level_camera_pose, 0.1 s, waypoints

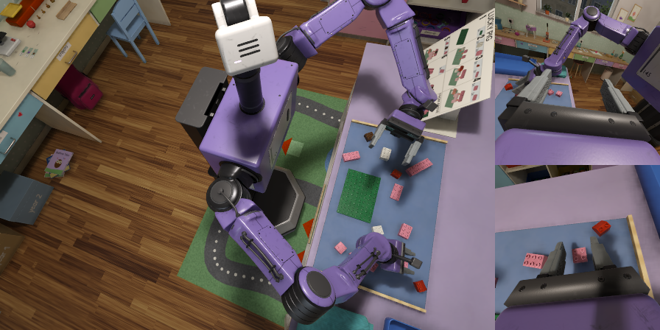R 418 1005 23, 72 66 -19, -26 0 -97, 48. L 327 757 323, -55 7 -83, -84 -10 54, 94. Base. Camera 1077, -12 92 37, 99 13 0
R605751256572566481474500403048 L582689331445507417416490554094 B500500500

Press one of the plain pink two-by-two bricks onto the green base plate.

R605759256
